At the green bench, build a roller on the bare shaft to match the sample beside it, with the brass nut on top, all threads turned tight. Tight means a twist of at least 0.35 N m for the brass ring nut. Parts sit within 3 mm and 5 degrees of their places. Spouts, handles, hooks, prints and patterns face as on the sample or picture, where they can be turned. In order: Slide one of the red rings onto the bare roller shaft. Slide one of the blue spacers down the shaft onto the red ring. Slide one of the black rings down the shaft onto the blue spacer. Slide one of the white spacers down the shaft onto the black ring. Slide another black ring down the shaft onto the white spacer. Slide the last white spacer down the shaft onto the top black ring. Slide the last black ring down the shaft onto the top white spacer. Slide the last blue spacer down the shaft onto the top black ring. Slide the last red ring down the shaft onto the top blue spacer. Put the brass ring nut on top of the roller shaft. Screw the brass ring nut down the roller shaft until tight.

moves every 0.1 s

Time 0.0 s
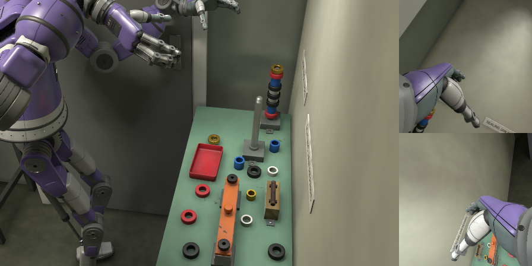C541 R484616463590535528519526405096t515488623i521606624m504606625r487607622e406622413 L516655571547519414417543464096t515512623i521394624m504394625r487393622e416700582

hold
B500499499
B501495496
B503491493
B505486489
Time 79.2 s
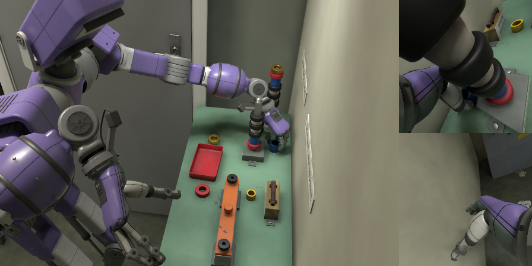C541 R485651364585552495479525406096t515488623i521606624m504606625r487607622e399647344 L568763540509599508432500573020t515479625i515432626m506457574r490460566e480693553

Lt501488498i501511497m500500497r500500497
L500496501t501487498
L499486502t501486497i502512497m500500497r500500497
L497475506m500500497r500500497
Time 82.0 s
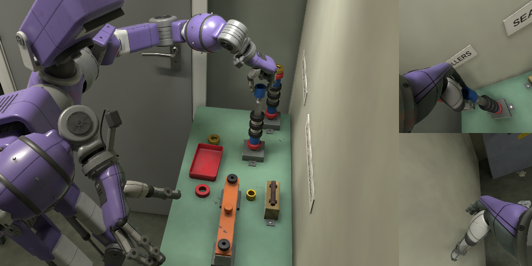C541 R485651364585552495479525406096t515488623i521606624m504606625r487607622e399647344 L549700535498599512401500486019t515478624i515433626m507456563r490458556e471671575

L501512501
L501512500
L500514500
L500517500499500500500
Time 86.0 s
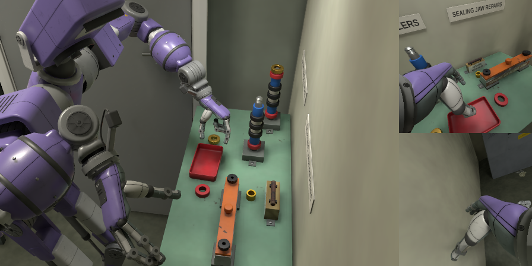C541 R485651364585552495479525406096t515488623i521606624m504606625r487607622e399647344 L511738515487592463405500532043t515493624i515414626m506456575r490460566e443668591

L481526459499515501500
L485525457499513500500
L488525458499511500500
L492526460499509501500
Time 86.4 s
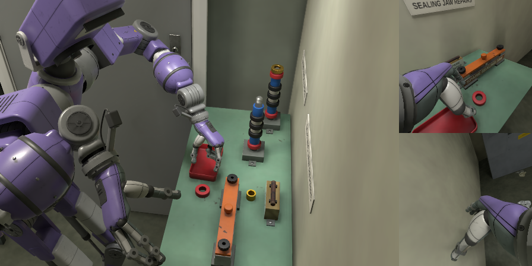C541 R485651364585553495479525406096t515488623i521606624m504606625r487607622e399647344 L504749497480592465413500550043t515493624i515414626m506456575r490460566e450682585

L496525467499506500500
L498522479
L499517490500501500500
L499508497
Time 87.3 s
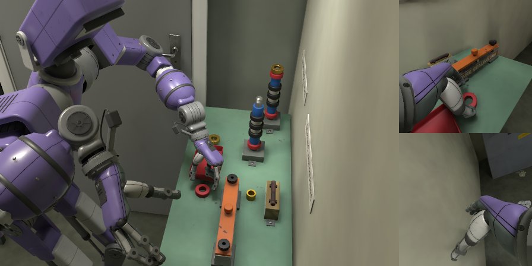C541 R486651364585552495479525406096t515488623i521606624m504606625r487607622e399647344 L504758488478591466416500554043t515493624i515414626m506456575r490460566e454693578

L500513501
L500516500
L500515500t500496500i500501500
L500513500t500494500i500503500
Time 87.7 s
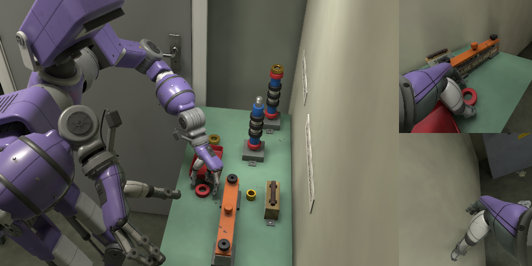C541 R486651364585552495479525406096t515488623i521606624m504606625r487607622e399647344 L504765488478591466416500554041t515491624i515414626m506456575r490460566e454695576

L500509500
L500505500t500496500i500503500
Lt500497500i500504500
Lt500497500
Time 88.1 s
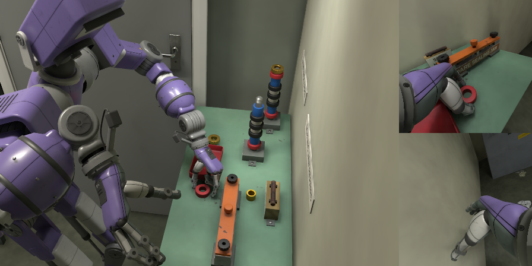C541 R486651364585552495479525406096t515488623i521606624m504606625r487607622e399647344 L504767488478591466416500554034t515486624i515418626m506456575r490460566e454696576

Lt500497500i500504500
Lt500497500i500505500
Lt500496500i500505500
Lt500496500i500505500
Lt500499500i500502500
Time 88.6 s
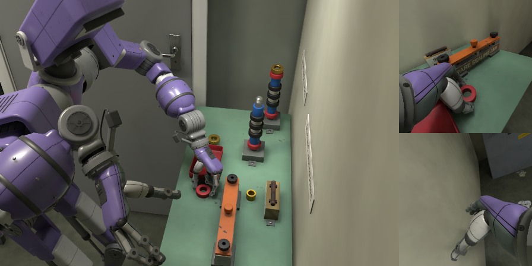C541 R486651364585552495479525406096t515488623i521606624m504606625r487607622e399647344 L504767488478591466416500554028t515483625i515423626m506456574r490460566e454696576

L500498501t501496499i501506499m500500499r500500499
L500491501t501491498i501511498m501500497r500500497
L499481503t501489498i501512498
L498470509m500500497r500500497
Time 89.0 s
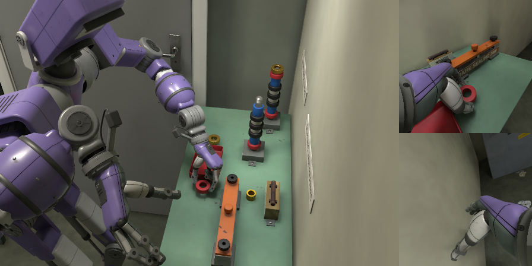C541 R486651364585552495479525406096t515488623i521606624m504606625r487607622e399647344 L503762489479591466416500553027t515483624i515424625m506456572r490460564e453694577

L497462515500499500500t501488498i501512498m500500497r500500497
L500458522500496500500m500500497
L503460526500492501500m500500497r500500497
L511460527499488501500
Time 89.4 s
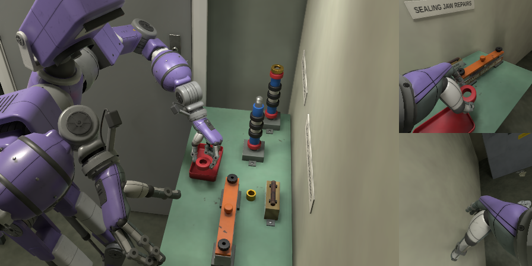C541 R486651364585552495479525406096t515488623i521606624m504606625r487607622e399647344 L504743500482591464411500545027t515482624i515424625m506456568r490460560e449681586

L518462526499486500500m500500497r500499497
L524467522500485500500
L527469520500484500500
L528470519500483500500t500488498m500500497r500499498
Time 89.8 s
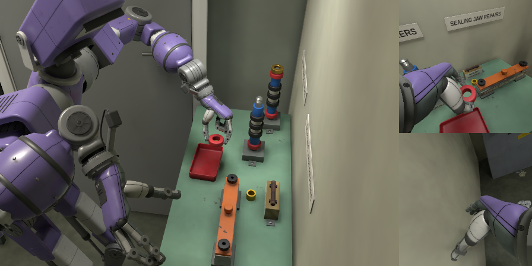C541 R486651364585552495479525406096t515488623i521606624m504606625r487607622e399647344 L515728509491591460403500523027t515482624i515424625m506456566r490459558e446671590

L527471518500483500500
L526470518500483500500
L524470519501484500500m500499499r500499499
L523469521501484500500
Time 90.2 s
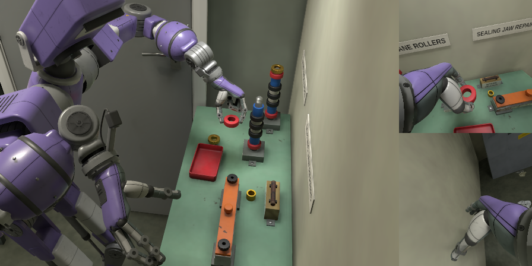C541 R486651364585552495479525406096t515488623i521606624m504606625r487607622e399647344 L525716517500591459400500501027t515482624i515424625m506456563r490458556e447668590

L523467523500483500500
L525467524500484500500
L527470524500486500500e511497496
L530481524500489500500e512502495
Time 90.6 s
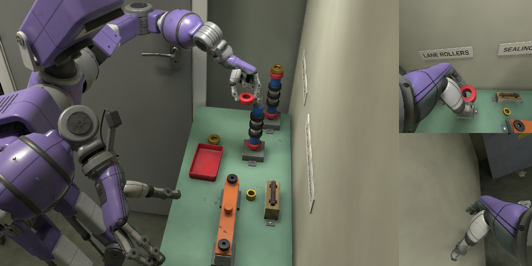C541 R485652364585553495479525406096t515488623i521606624m504606625r487607622e399647344 L539701529510591460403500475027t515482624i515424625m506455563r490457556e450666589

L532492524500491500500e513509493
L527502519e512508493
L518506512501499499500
L509504506
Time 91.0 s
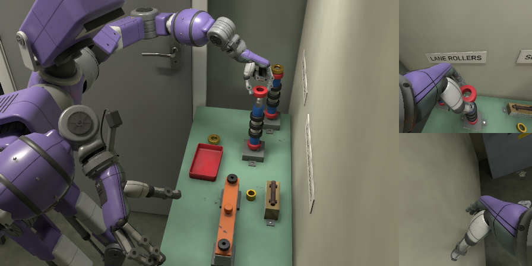C541 R486651364585552495479525406096t515488623i521606624m504606625r487607622e399647344 L548701536512591461405499469027t515482624i515424625m506455563r490457556e455669586

L502501502
hold
hold
L499504499
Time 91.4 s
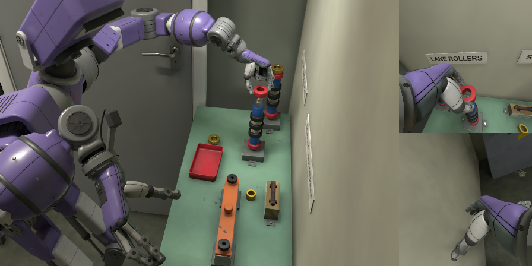C541 R485651364585552495479525406096t515488623i521606624m504606625r487607622e399647344 L549701536513591461405500469027t515482624i515424625m506455563r490457556e455669586

L499509499
L499510500
L499510500
L500510500
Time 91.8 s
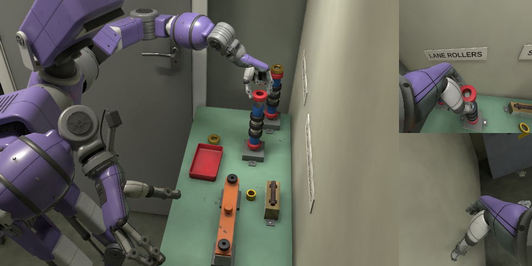C541 R486651364585552495479525406096t515488623i521606624m504606625r487607622e399647344 L548706536513591461405500469027t515482624i515424625m506455563r490457556e454670587

L500511500
L500512500
L500513500
L500511500
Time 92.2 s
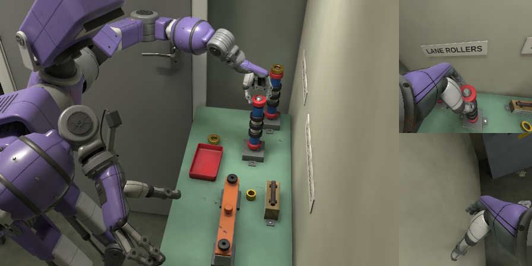C541 R486651364585552495479525406096t515488623i521606624m504606625r487607622e399647344 L549711536513591461405500469027t515482624i515424625m506455563r490457556e454671586

L500508500t501491499i501509499
Lt500497500i500503500
L500500500t500501500i500499500
L500498501t500501500i500499500
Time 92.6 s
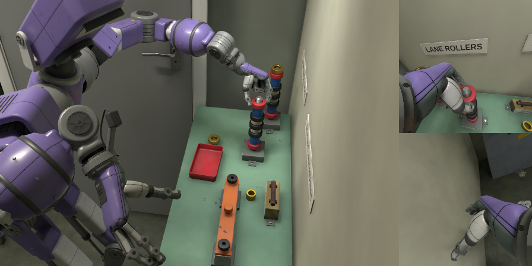C541 R486651364585552495479525406096t515488623i521606624m504606625r487607622e399647344 L549713536513591461405500469029t515483624i515423626m506455563r490457556e454672586

L500497502t500502500i500498500
L499494504t500502500i500498500
L498491506t500506500i500494500m500500502r500501502
L497488507t500511500i500489500m500501506r500501505
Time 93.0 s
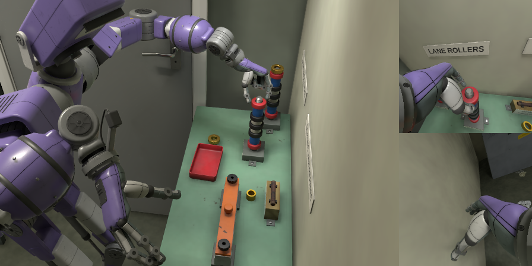C541 R486651364585552495479525406096t515488623i521606624m504606625r487607622e399647344 L548710538513591461405500469035t515487624i515419626m506455564r490458557e453671587

L497489507t500512500i500488500r500501505
L499493504m500500506r500501505
Lm500500506r500501505
Lr500501505
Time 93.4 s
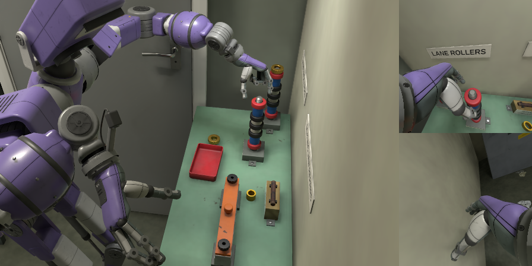C541 R485651364585552495479525406096t515488623i521606624m504606625r487607622e399647344 L547707539513591461405500469050t515497624i515409626m506456571r490459562e452669588

L500500500
hold
Lt500502500i501497500m500500505
Lt500506500i504493500m499495523
Lt500511500i506489500m498472545
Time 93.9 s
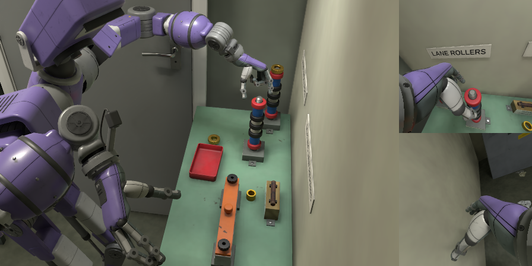C541 R486651364585552495479525406096t515488623i521606624m504606625r487607622e399647344 L547707539513591461405500469054t515500624i516406626m506457580r490460566e452669588

Lt500512499i507489499m499448545
Li506493499m500447529
Lm503461508
Lm502481500
